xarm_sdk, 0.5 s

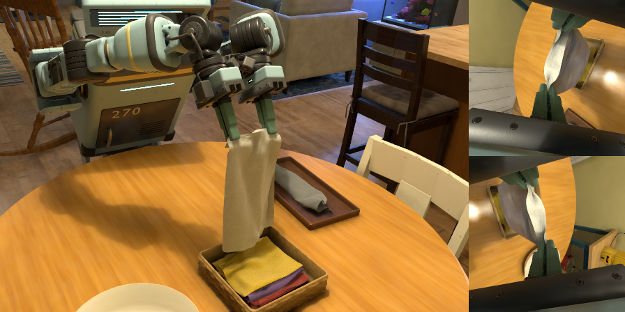R 744 -38 329, 59 4 -80, 79 15 59, 2. L 731 62 317, 60 -7 -80, -79 -15 -59, 3. Base. Camera 1450 -469 717, -75 47 -47, 51 86 5
right.set_servo_cartesian([744.2, -38.1, 328.8, 143.5, 3.2, 98.6])
right.set_gripper_position(18)
left.set_servo_cartesian([731.2, 61.6, 316.7, -143.6, -8.7, -85.5])
left.set_gripper_position(21)
base.move(0.0, 0.0, 0.0)

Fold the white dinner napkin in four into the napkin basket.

right.set_gripper_position(25)
left.set_servo_cartesian([731.2, 61.8, 316.9, -143.6, -8.7, -85.5])
left.set_gripper_position(26)
base.move(0.0, -0.1, 0.0)
